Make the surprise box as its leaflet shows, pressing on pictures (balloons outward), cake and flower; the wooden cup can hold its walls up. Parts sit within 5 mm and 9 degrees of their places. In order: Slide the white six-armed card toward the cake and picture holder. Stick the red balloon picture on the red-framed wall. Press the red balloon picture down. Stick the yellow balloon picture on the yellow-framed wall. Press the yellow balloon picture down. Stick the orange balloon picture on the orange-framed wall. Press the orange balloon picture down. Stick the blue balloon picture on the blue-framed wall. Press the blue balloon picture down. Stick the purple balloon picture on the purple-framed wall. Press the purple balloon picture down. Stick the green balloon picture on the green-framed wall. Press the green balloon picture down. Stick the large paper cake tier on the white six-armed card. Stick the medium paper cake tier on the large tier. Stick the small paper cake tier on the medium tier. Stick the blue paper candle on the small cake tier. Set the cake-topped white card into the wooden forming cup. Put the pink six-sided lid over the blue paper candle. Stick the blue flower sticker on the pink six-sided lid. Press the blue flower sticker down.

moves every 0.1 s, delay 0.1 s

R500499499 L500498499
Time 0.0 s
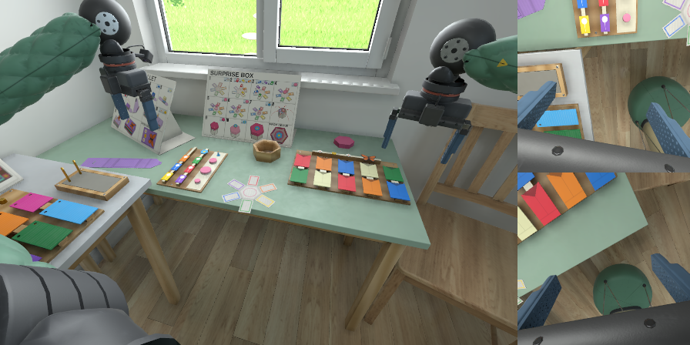C537 R590571367500600500584500446110e668533270 L424563390500600500584500446110e332562324 E533536

R500496499 L500496499
R500490499e498494504 L500490498e501490503
R500482498e498486504 L500482498e501482502
R500476498e498480504 L501476498e502477503
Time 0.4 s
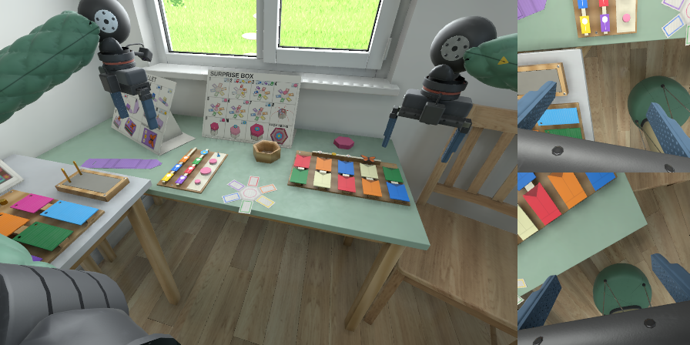C537 R590570367500600500584500446110e668534270 L424562390500600500584500446110e332563324 E533536

R501473498e498479504 L501472498e502475505
R501473499e497479504 L500473499e502475504
R500479499e497483504 L500478499e502479502
R500482499e498485505 L500482499e501481503
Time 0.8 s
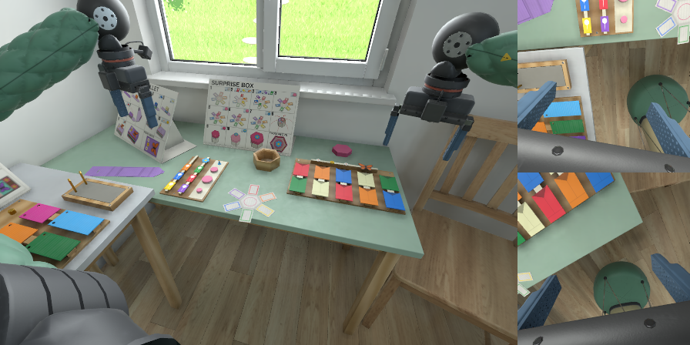C537 R590569367500600500584500446110e668532270 L424561390500600500584500446110e333562325 E533536

R500479499e498482504 L500478499e501478503
R500479498e498482504 L500479498e501479502
R500480498e498483504 L501480497e501479502
R500483498e498484504 L501482498e500478501
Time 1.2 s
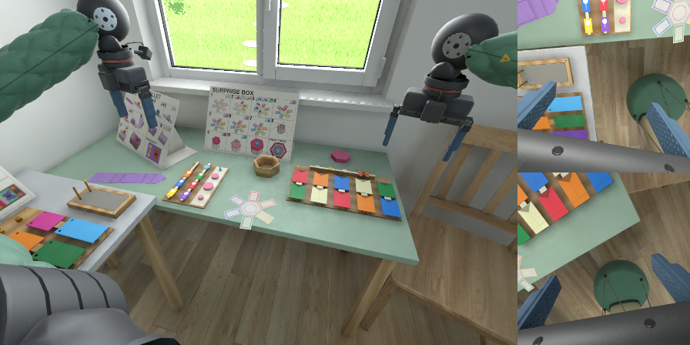C537 R590569367500600500584500446110e668533270 L424561390500600500584500446110e333563325 E533536

R500490498e498490504 L500489499e500484500
L500496499
hold
hold
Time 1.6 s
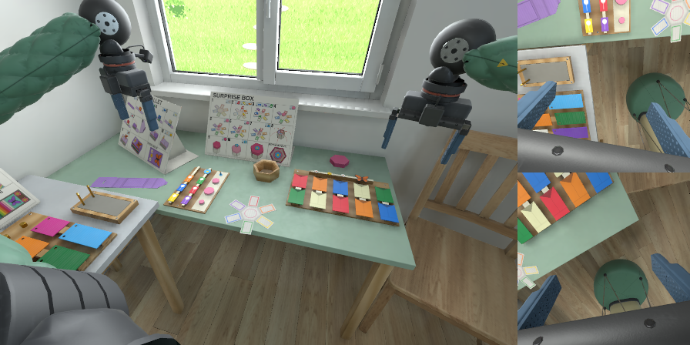C537 R590571367500600500584500446110e668533270 L424563390500600500584500446110e332562324 E533536

R501497499
hold
B500500503
B500500511
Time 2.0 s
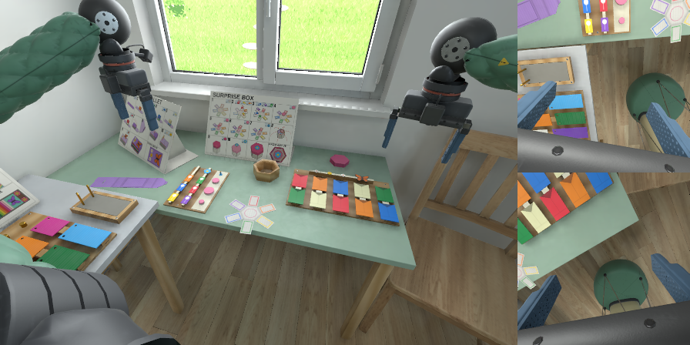C537 R590570367500600500584500446110e668533270 L424562390500600500584500446110e332562324 E533536

B500500521
B500500531
B500500541
B500500551
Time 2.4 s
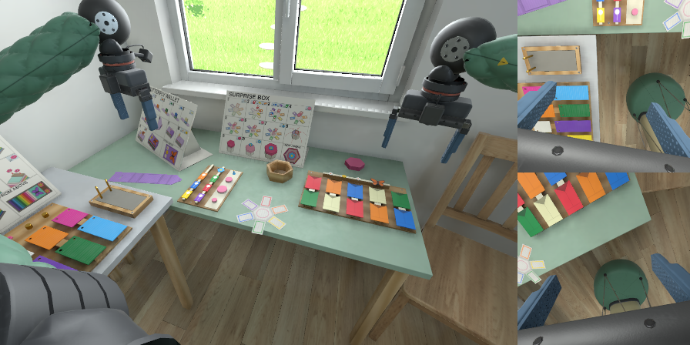C537 R589570367500600500584500446110e669533267 L424563390500600500584500446110e334562326 E533536

B500500559
B500500567
B500500572
B500500575
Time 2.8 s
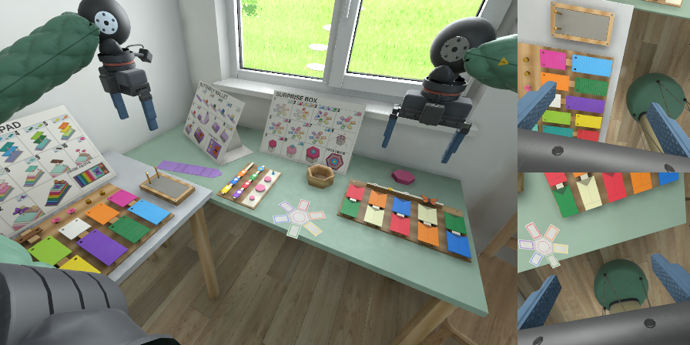C537 R589570367500600500584500446110e669533265 L424563390500600500584500446110e335562328 E533536

B500500579
B500500579
B500500579
B500500576
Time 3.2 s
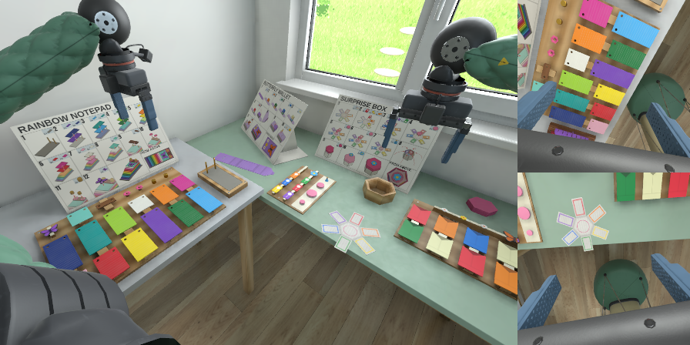C537 R590570367500600500584500446110e670533265 L424563390500600500584500446110e335562328 E533536

B500500573
B500500566
B500500561
B500500552
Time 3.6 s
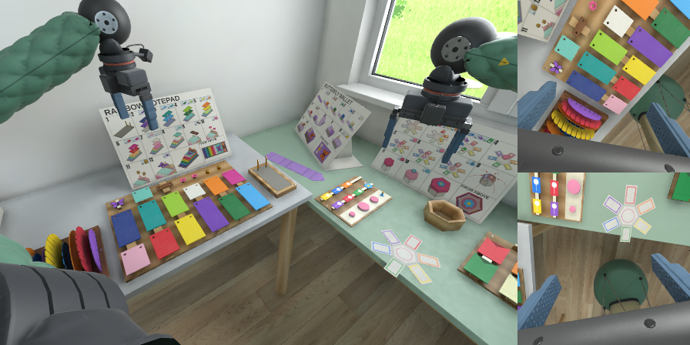C537 R590570367500600500584500446110e670533266 L424563390500600500584500446110e335562327 E533536

B500500545
B500500533
B500500524
B500500512
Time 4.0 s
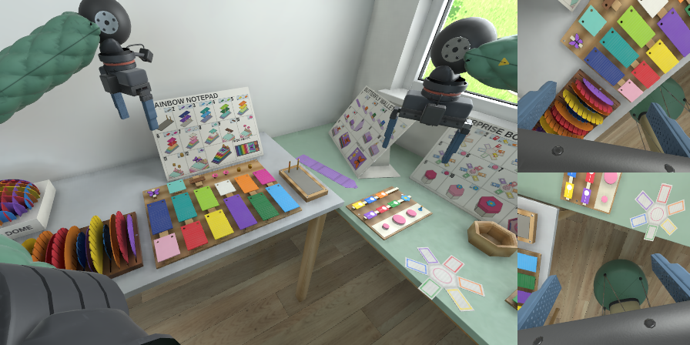C537 R590570367500600500584500446110e669533268 L425562390500600500584500446110e334562325 E533536

hold
hold
hold
hold
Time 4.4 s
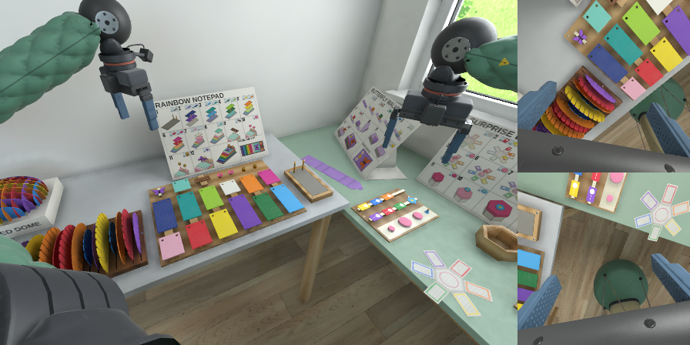C537 R590570367500600500584500446110e668533270 L424562390500600500584500446110e332562324 E533536

B500500500 E498500
E483500
E456500
E422501
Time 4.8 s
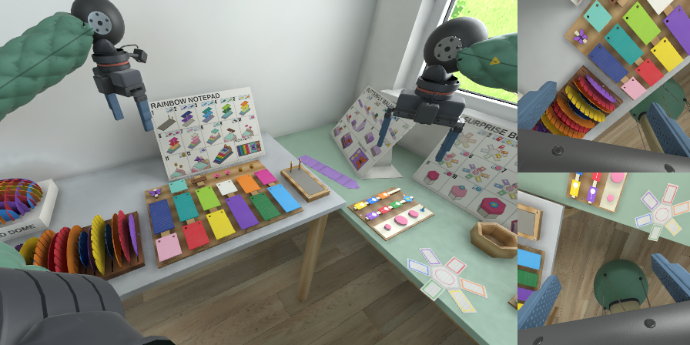C537 R585570370500600500586500449110e667533276 L419563387500600500586500449110e329562318 E531536

E391501
E369501
E362501
E367501
